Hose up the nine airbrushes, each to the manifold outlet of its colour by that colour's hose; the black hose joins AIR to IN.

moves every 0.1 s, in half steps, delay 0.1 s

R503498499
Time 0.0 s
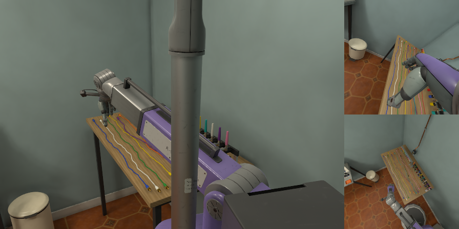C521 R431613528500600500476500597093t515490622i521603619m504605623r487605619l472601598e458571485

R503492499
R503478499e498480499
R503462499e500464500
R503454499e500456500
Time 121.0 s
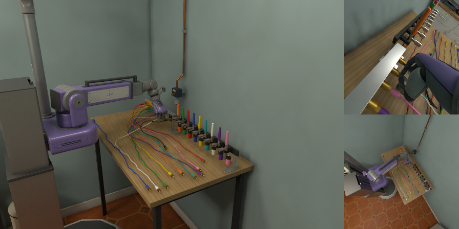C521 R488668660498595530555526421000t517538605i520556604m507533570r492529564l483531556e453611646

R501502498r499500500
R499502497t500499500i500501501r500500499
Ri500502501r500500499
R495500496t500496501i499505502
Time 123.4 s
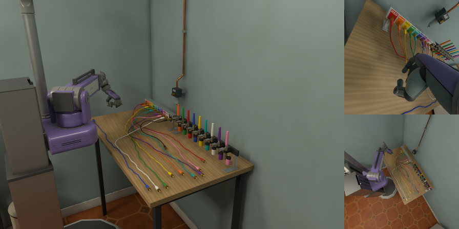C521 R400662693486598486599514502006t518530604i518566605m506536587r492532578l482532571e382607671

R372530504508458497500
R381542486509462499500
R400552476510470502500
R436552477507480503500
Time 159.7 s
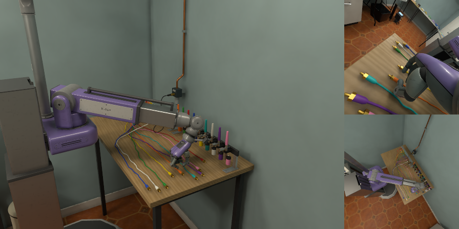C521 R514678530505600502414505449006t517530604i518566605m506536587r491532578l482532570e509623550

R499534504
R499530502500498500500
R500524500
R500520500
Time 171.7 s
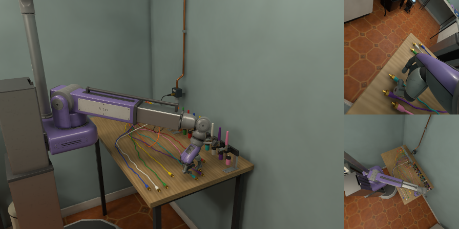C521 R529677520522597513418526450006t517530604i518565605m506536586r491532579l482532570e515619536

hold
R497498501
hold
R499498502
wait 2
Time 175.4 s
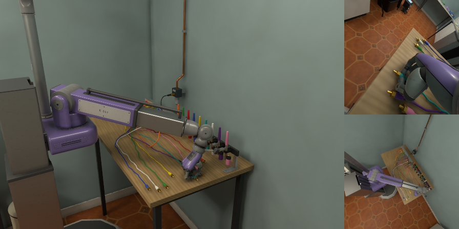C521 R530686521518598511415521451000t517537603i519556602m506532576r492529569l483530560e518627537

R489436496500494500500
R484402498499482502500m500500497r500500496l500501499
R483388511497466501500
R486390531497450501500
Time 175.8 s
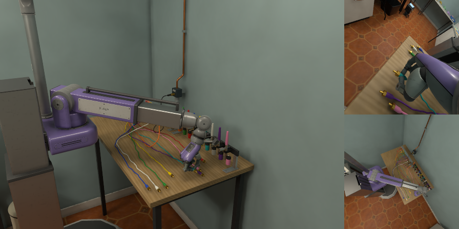C521 R528672521517598512420521444000t517538604i519557603m507532572r492528566l483530558e516618538

R488402547497440501500i505478481m500501498r500500497l500501500
R491414557495434502500
R493428564496434500500
R493444573496434500500
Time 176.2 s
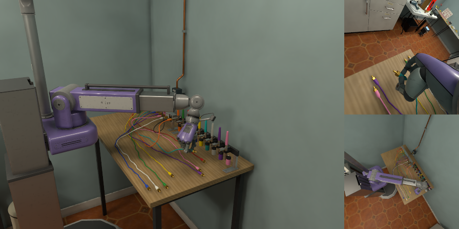C521 R525653530510598515449518416000t517538604i520557603m507532569r492528564l483531557e507601549

R495464580496434500500
R497484587496434499500
R500506590496436499500
R503524593496436499500
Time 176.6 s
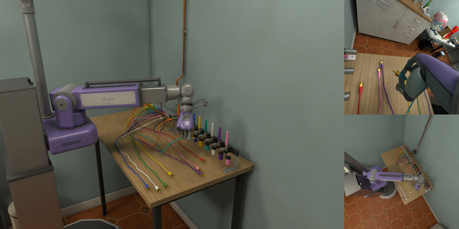C521 R524647547503599515493515401000t517538604i520557603m507532569r492528564l483531557e497595565

R509538593498438499500
R517550590499444497500
R525550574499458497500
R529540552501476498500
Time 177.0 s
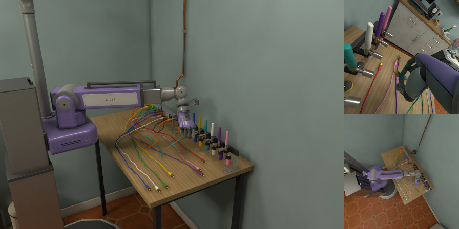C521 R526656565498599512533513406000t517538604i520557603m507532569r492528564l483531557e490601579

R524526526
R512512509503498499500
R502502501
hold
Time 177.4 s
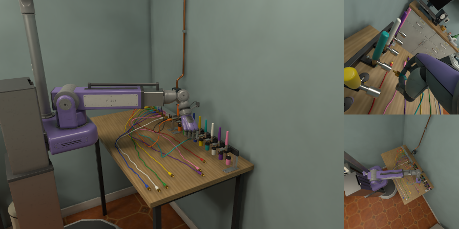C521 R530660571497599513540513409000t517538604i520557603m507532569r492528564l483531557e492606584

hold
hold
hold
R499500497
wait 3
R502500501
R505500504
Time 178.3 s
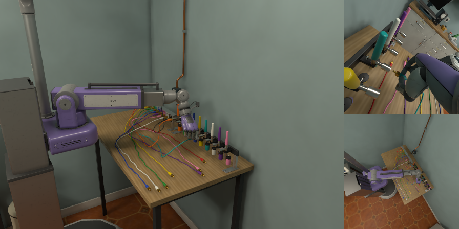C521 R530660570497599513540513409000t517538604i520557603m507532569r492528564l483531557e492606583

R507500505
R506498502
R506498502
R507498503
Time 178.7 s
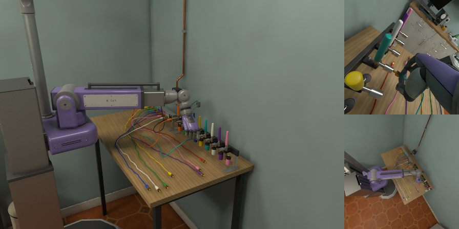C521 R531661571497599513540513409000t517538604i520557603m507532569r492528564l483531557e493607584

R507500505
R507500505
hold
hold
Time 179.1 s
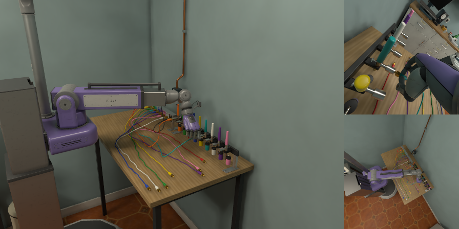C521 R532661572497599513540513409000t517538604i519557603m507532569r492528564l483531557e495607585

hold
R509498505
R515498510
R518500514
R520500516
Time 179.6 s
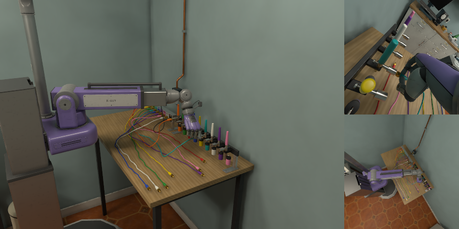C521 R534660572497599513539513409000t515538604i519557603m507532569r492528564l483531557e496607586

R521502517
R521502517
R518502515
hold
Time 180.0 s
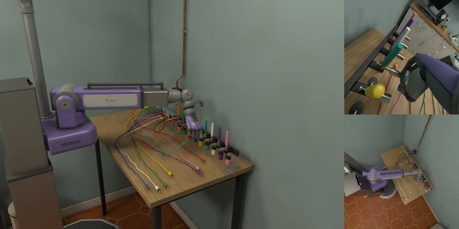C521 R535660573498599513539513409000t513539604i519557603m507532569r492528564l483531557e498607587

hold
hold
R507502509
R503500503
R496500499
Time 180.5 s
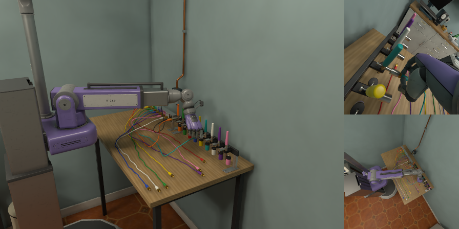C521 R535660574498599513539513409000t512539604i519557603m507532569r492528564l483531557e498607587

R493500497
R494500498
hold
R496500499
hold
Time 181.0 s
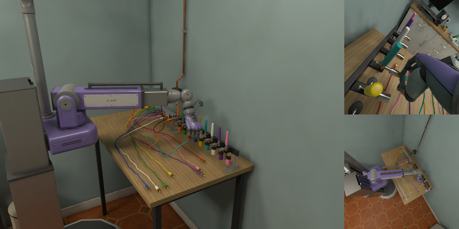C521 R535660573497599513540513409000t515538604i520557603m507532569r492528564l483531557e497606586

hold
Rt503513491i502487491r500500499
R498500499t499500500i500501500r499500500
Rt500499500r499500500
Rr500500499
Rt501499499i499500500r501500500
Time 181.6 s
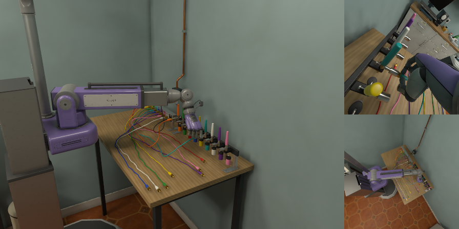C521 R535660573497599513540513409000t514537605i520559604m507532569r492528564l483531557e497606586

R496500499t501499499i500501500
R494498498t500495501i499505501m500500501l500500501
R493494495t501491501i499508501m499501508r499501505l500500506
R491478490t502493501i498507501m499502509l500500509
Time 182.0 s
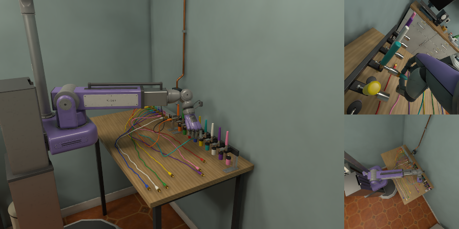C521 R534660573497599513540513409000t515534605i519562604m507532570r493528565l483531557e497606586

R488460482500504500500t502498499i499503501m499502509r499503507l500500506
R486448469500520500500t502501499i500499500m500501505r499502507l500500506
R487450456502538501500m500501503r499501506l500500505
R493470446502552501500m500501503r500500505l500501506
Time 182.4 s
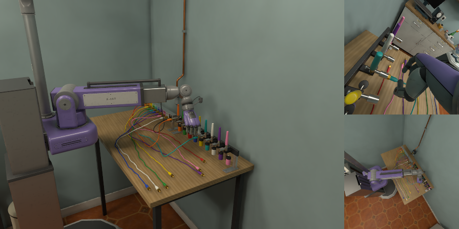C521 R532652568498599513531513406006t517529604i518566605m506534580r491531574l482531566e495601583

R498492439503558503500m500501503l500501502
R501512441503558503500m500501503l500501502
R504522444504560501500m500501503
R504528450502560501500m500501503
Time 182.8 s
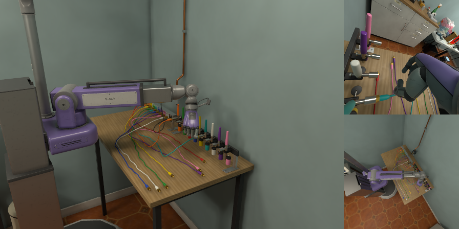C521 R532652557503599516492516402005t517530604i518565605m506535583r492531578l482532570e503598576

R505530453502560501500
R504534456502560501500m500501502
R506536457503560499500
R505542459503560499500
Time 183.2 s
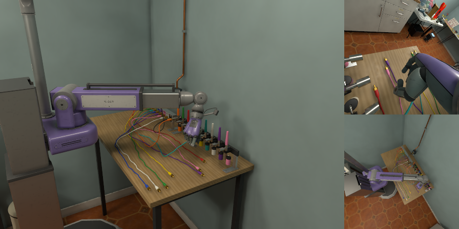C521 R534658548510598515452518414006t517530604i518565605m507536586r492531578l482532570e513603567

R504548461504558500500
R504558467503556499500
R504562474503550499500
R502556484503532499500
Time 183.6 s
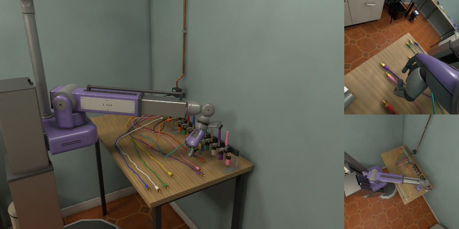C521 R535669540516598512422520441006t517530604i518565605m507537587r492531578l482532570e521611557

R498544493501516498500
R497526497
R498508499
hold
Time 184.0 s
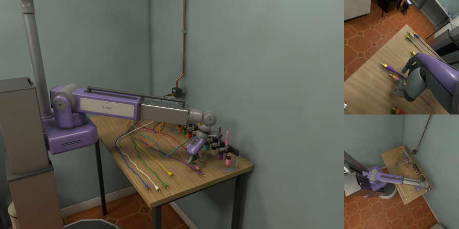C521 R536677538518598510416521450006t517530604i518565605m507537587r492531578l482532570e523619553

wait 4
R499498502
hold
hold
R498498499
hold
R497506501506502502500
R494520504512504507500
R494530504512504507500
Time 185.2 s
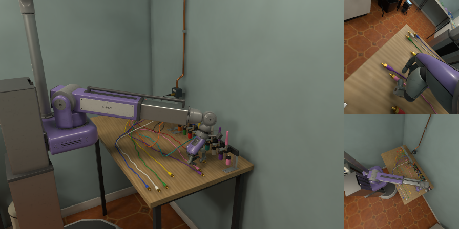C521 R536677539518598511416521450006t517530604i518565605m507537587r492531578l482532570e523620552

R497532501
R499528502
R501522503
R499514502
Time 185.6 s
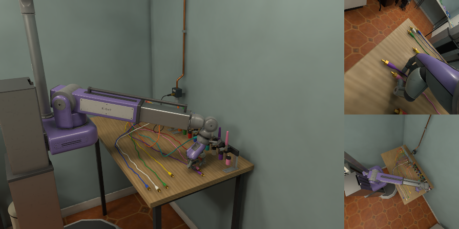C521 R535684540515598516414521453006t517530604i518565605m507537587r492531578l482532570e525625550

R500510500
Ri499501502
hold
R502506501502500501500i499503503
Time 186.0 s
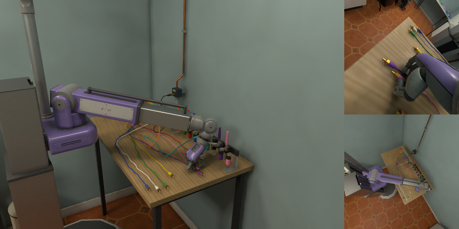C521 R535685540515598516414521453005t517530604i518564603m507537587r492531578l482532570e525627550

Ri499503504
hold
Rt500502500i499501503
R504508501t500505500i500497501
R504510500i500497501
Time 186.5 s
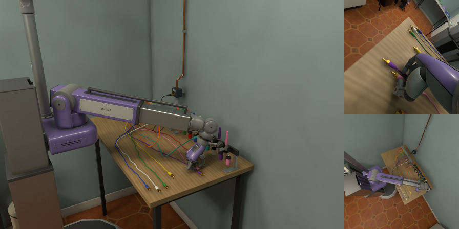C521 R535685539514598516414520453005t517530604i518563603m507537587r492531578l482532570e525627550

Rt500504500i500501502
R505508498t500503500i499503502
R505510498
Rt500500499i500499501
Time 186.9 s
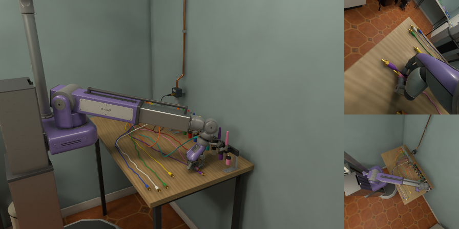C521 R535686539514598516414520453000t517535604i519561603m507537587r492531578l482532570e525627550

Rt502508495i502490497m500498497r500500497l501500498
R505508498t502515490i503485492m500498496r500499496l501499496
Rt502514492i502488494m500498496r500499496l502499496
Rt502515491i502488494m500498496r500499496l501499496
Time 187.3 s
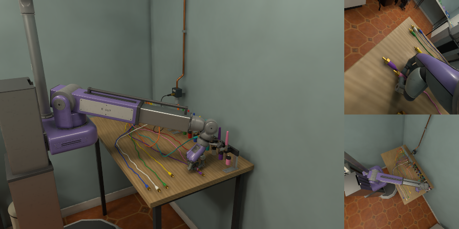C521 R535686539514598516414520453000t518537603i520557601m507535584r492531576l482532568e525627550

Rt502516490i502487494m500498496r500499496l501500497
Rt502517489i502486493m500499496r500499496l501500497
Rt502518488i503486492m500499496r500499496
R502506501
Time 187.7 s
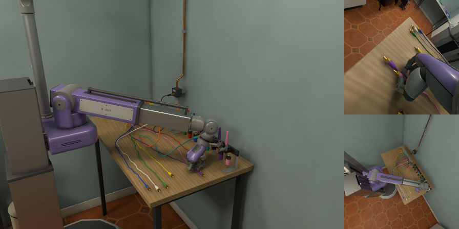C521 R535686539514598516414520453000t518537604i519557601m507533579r492529572l483531563e526627550

Rt502520486i503485490m500500497r500500497l500500498
hold
Rt503521485i504484489m500500497r500500497
hold
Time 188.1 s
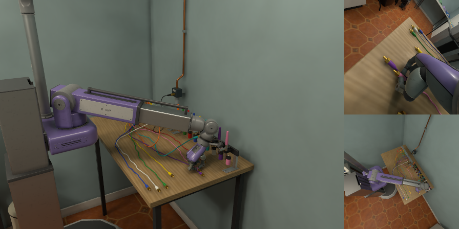C521 R535686539514598516414520453000t518537604i520557601m507533576r492529569l483531561e526627550

R502496501t503522484i504483488r500500497
R500472500
R500442500500492500500t503523483i504482487m500500499l501500499
R499412497498476499500t502523481i504481485m500500498r500500497
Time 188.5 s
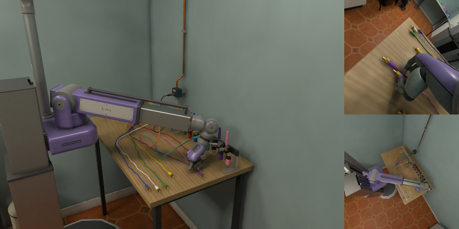C521 R535684539514598516414521453000t519537605i519557602m507533574r492529567l483531560e526626550

R501404496498460499500
R504412495497446501500t502524480i504480484
R507426494496438500500
R509434493496434500500t503525479i505480483m500500499r499501498l501500500
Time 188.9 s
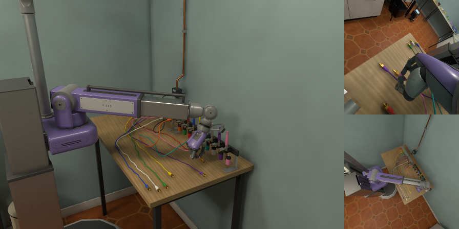C521 R536667538510598519428520433000t519538605i520556602m507533572r492529566l483531558e523611553

R509438493494434500500t503526478i505479482
R512440492494434500500
R513444490496436499500t503526476i506479481m500500499r500500498l500500499
R516452487496440499500
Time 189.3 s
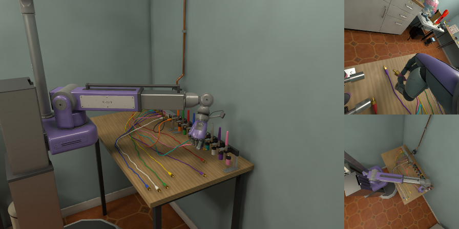C521 R538654537501598517466517407000t519538606i519556603m507533571r492529565l483531558e518600557

R519472484497444497500
R526502482497446497500
R532532484497446497500
R533552491497446497500
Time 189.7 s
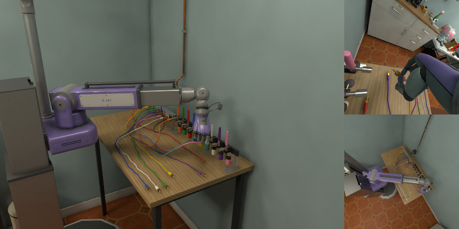C521 R542648534495599515506515401000t519538606i519556603m507533571r492529564l483531557e514596555

R534556500498452495500
R534548507500466496500
R526532510499482497500
R512514507
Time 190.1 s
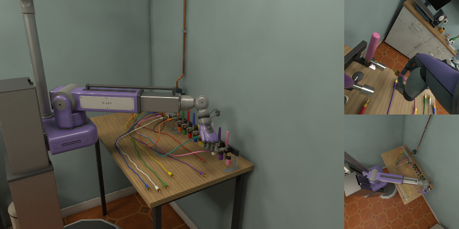C521 R549658533493599511538513408000t519538606i519556603m507533571r492529564l483531557e514605554

hold
hold
R500498500501494496500
R500498500503490493500
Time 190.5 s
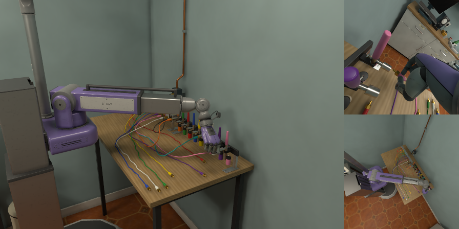C521 R551660534493599511540513409000t519538606i519556603m507533571r492529564l483531557e514606554

R500498500505488491500
R500498500506486490500
R500498500504486489500
R499498502504486491500
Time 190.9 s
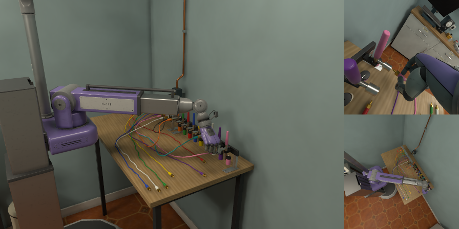C521 R551660534497599513548513413000t519538606i519556603m507533571r492529564l483531557e511606552

R499496502504486491500
R500496500504486491500
R502498501
R505500504
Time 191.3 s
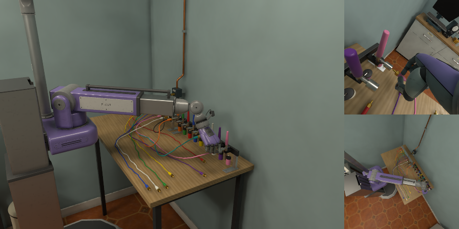C521 R552660535503599516557512419000t519538606i519556603m507533571r492529564l483531557e506607550

R507500505
R507498505
R507498505
R507498505
